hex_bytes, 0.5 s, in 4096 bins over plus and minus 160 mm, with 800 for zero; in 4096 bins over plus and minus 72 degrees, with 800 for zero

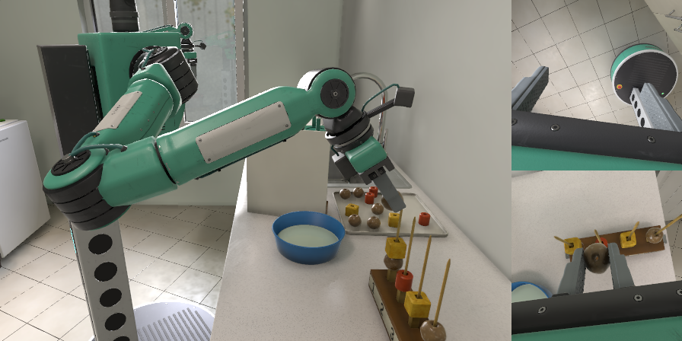R 221 251 523, 58 82 -2, -3 0 -100, 27. L -314 191 1702, 0 100 0, 55 0 -84, 110. Base. Camera 1409, 0 36 93, 100 1 0

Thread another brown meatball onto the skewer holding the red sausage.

8CA802897800800800C308007FE801800800800000800800800
